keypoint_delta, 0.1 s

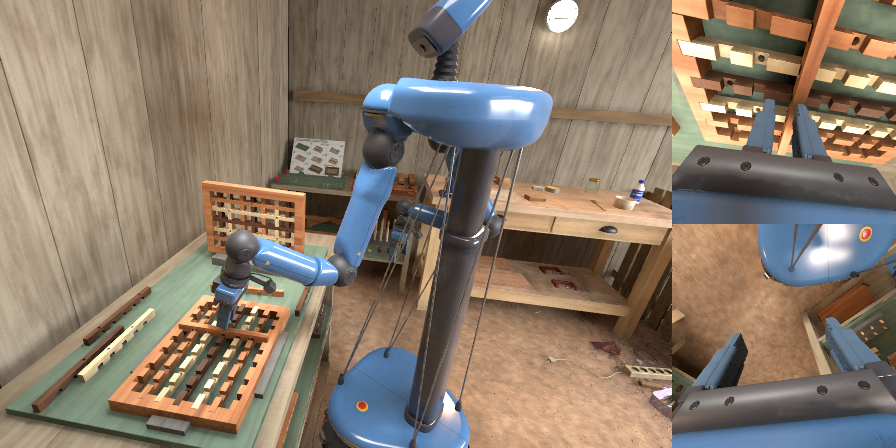R 314 672 1294, 0 100 0, -62 0 -78, 94. L -251 568 691, -25 97 4, -15 0 -99, 24. Base. Camera 1472, 2 38 92, 100 -6 0

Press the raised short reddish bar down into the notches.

R500500500 L499510501500499501500499501 B500500500
